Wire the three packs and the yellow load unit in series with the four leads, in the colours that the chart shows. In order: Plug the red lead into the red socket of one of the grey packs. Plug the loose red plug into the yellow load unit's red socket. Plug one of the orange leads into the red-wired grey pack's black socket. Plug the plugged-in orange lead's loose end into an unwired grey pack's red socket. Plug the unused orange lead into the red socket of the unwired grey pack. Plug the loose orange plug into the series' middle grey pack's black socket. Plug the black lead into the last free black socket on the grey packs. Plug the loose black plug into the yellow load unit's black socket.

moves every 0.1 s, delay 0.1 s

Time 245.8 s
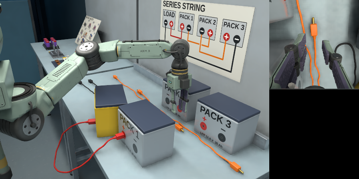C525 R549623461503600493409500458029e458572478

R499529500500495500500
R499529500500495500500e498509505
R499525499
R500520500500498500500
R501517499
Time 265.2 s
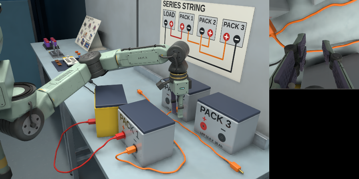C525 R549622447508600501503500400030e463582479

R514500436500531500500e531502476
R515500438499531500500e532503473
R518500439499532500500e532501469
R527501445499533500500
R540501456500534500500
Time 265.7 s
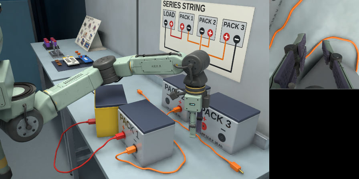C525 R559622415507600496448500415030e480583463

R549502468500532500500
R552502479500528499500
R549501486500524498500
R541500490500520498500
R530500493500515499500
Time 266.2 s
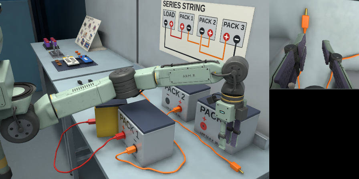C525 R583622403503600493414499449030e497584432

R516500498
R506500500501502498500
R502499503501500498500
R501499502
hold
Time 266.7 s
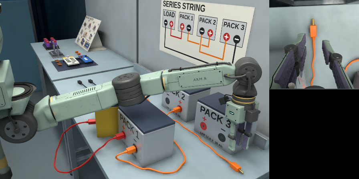C525 R587622402503600493410500456030e499584424

hold
Re498493501
hold
Re497488499
Re497488498
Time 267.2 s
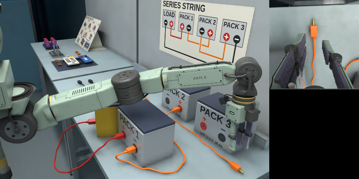C525 R587623402504600493410500456030e498581424

Re497488498
Re498490498
hold
hold
hold
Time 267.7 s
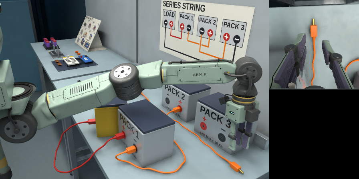C525 R587622402504600493410500456030e497577423

R499510501501499499500e496496511
R498521501502499497500e493495522
R498528502502498495500e493497528
R498529501502498495500e494501525
R499525501e497503515
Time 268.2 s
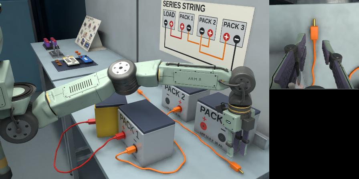C525 R586632403509599496412506454030e494576432

R500521500
R502517500500500499500
R501514499
R501509499
R501504500500500500479
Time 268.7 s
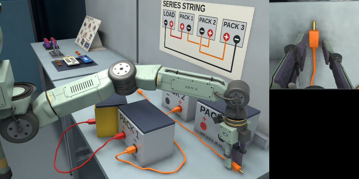C525 R587641403511599497412508453030e495579435

R501502500
hold
R500501500
hold
hold
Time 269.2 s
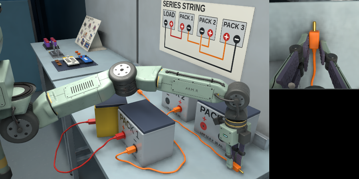C525 R587641403511599497412508453017e495579434

R500499500
R499490500
R499479500
R499468501
R499465500e497485492
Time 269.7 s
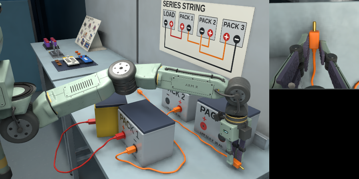C525 R586634403511599497412508453017e494577434

R499468500e498485491
R499477500
R500488500
hold
hold
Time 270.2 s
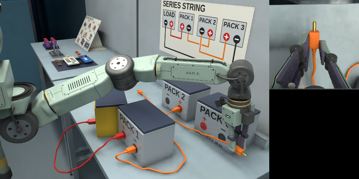C525 R586624403511599497412508453017e494572431

hold
R494500508500490500500
R488500515499479501500e492497522
R483499522499471501500e490501530
R481500524499468502500e488504531
R481500525499466501500e487502530
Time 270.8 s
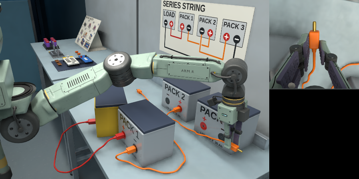C525 R581624409511599499430507429017e489572442

R480500525498466501500e486503530
R480500524498466501500e485503528
R480500525498466501500e485500525
R480500525498466501500e486503524
R480499525498466501500e484502523
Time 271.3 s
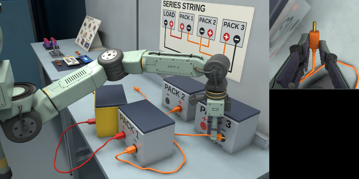C525 R571624422510600502482504402017e482573456

R480500525498466500500
R480501524499466500500
R481505523499467500500e484505521
R483510521498470500500
R488517515498479500500
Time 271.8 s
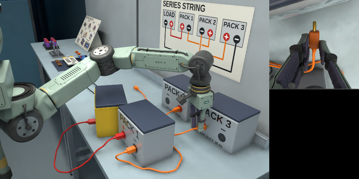C525 R561625434508600505540501408017e473574468

R494520508499489500500
R498514502
hold
hold
hold
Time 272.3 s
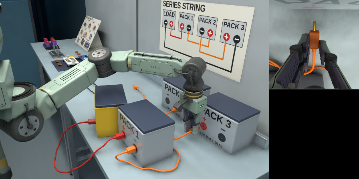C525 R559631437508600504553500415017e471576470

R506500505
R511500509501499501500
R511500508
R508500504
R506499504500500499500
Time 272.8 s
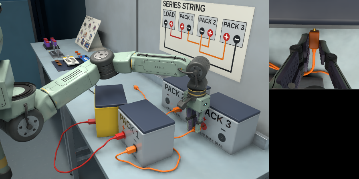C525 R563631440507600505554501416017e474577468

R507500504
R508500505
R508500506
R509500506
R509500506
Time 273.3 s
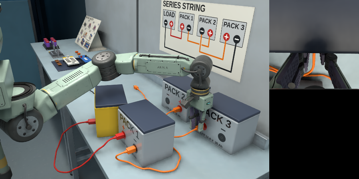C525 R565631442506600504554500416017e476579466

hold
hold
R501500501
R498500499e495495503
R497500499
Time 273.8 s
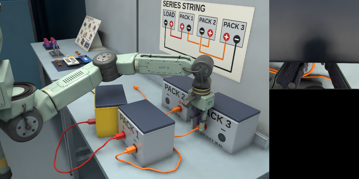C525 R566631442507600505554500416017e476578466

hold
hold
R498500499500500501515
R498500499500500501513
hold
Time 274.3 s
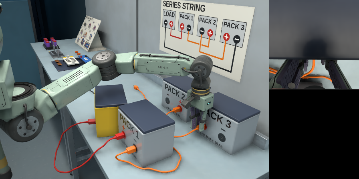C525 R566631442507600505554500416023e476578466

hold
R499498500
R494488496
R488478496500499500500
R480476507500495499500
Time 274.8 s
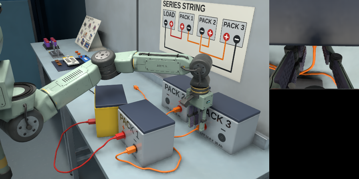C525 R563627441507600505554500416030e474576467

R474481524500489499500e474485518
R471489541500484500500e467487522
R470496551501481500500e465492523
R469501557501479500500e464501526
R469501557501479499500e466509526
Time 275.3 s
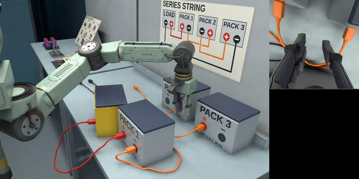C525 R549622461507599508575500434030e458571478

R469501556501479500500e467509522
R469500555501479500500e468501516
R469500556501479500500e468498513
R469500555501480500500e471499511
R469500556501479500500e473501510
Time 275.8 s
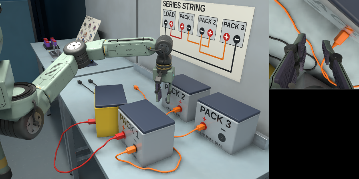C525 R533622490504599512594500466030e441573487

R469500557502479500500e475499508
R470500556502479500500e479499506
R471501557502479500500e483499504
R475501558501479500500e492502503
R478501561502479501500e500504501
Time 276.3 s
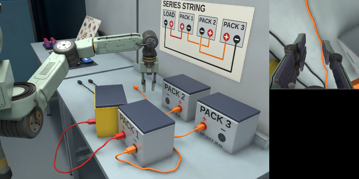C525 R518622519500599515600500503030e431573490

R482501561502479501500e510507500
R485501560502480500500e518508499
R485501560502480500500e525509497
R486501556502482501500e532511492
R489501545502485501500e536510490
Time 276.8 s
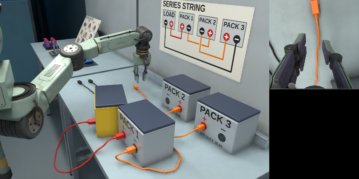C525 R509622550493599515592501538030e442578489

R494501532502489500500
R497500517502494500500
R500500506
hold
hold
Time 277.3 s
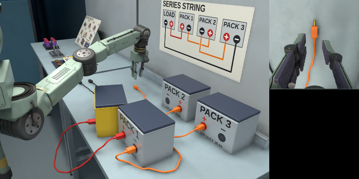C525 R507623559491598515588500548030e451580486

hold
hold
R500510500
R500520500
R500529499
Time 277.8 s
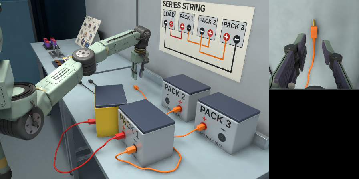C525 R507626559491598515588500548030e449582487

R500529499
R500525500
R499520501
R499516501
R499514502
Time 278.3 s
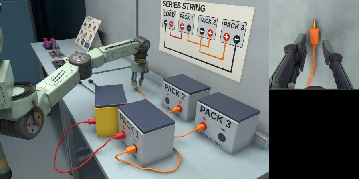C525 R507639559491598515588500548030e445587490

R500509502
R499505501500500500479
hold
R500501500
hold
